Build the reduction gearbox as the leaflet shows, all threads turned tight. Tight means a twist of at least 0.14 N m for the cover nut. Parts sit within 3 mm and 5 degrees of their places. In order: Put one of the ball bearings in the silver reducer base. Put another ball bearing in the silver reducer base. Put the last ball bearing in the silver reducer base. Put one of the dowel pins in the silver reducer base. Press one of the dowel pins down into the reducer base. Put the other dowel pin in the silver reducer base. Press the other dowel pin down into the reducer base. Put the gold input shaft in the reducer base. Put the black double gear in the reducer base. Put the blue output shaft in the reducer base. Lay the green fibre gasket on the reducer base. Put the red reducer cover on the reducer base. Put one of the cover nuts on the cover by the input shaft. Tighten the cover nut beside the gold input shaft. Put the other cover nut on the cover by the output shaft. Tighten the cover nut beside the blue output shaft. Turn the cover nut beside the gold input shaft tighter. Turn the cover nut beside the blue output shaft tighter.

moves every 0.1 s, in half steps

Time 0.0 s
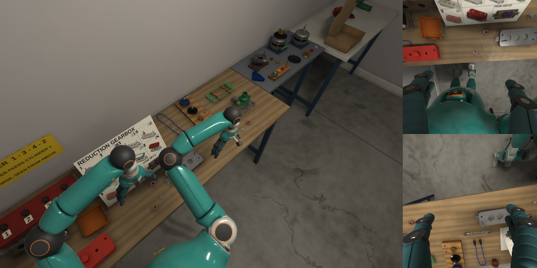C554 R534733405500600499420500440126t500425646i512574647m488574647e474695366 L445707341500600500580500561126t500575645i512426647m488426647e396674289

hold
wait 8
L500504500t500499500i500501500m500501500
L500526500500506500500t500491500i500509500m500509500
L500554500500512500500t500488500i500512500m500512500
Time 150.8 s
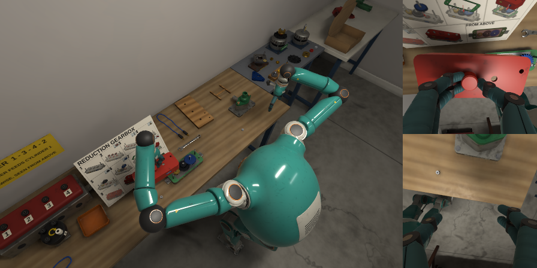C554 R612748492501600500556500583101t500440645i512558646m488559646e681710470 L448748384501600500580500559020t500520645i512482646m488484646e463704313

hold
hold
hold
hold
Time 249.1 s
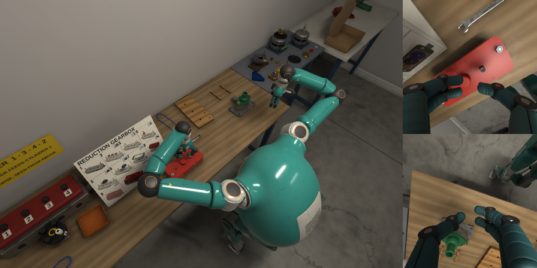C554 R611748491500600500458500409016t500483646i512516647m488516646e679715474 L484769416500600499600501510023t500521629i512481630m488481631e455710348

L562518583502508500500e514506606
L553526573e518506590
L533534545502502500500
L514536520
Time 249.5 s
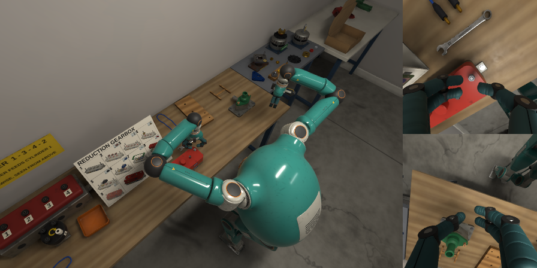C554 R611748491500600500458500409016t500483646i512516647m488516646e679715474 L495773431499600500600501506023t500521629i512481631m488481631e458711367

L502526502
hold
hold
hold
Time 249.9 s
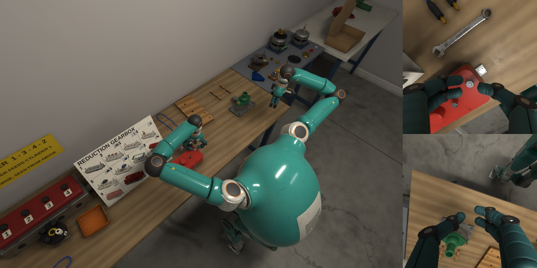C554 R611748491500600500458500409016t500483646i512516647m488516646e679715474 L496777432499600500600501506023t500521629i512481631m488481631e457713368

L500502500500516498500
L502506500500532498500
L502506500500536500500
L502506500500536500500
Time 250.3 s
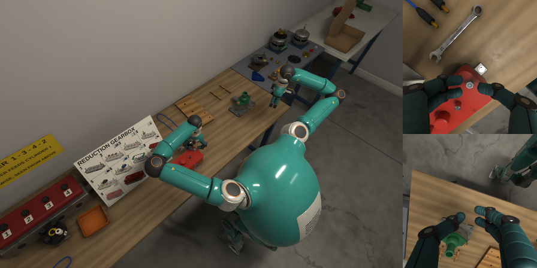C554 R611748491500600500458500409016t500483646i512516647m488516646e679715474 L496778432500600500599500488023t500521629i512481631m488481631e457714368

L502506500500534500500
L502508500500532498500
L500512500500520498500
L500514500500506500500
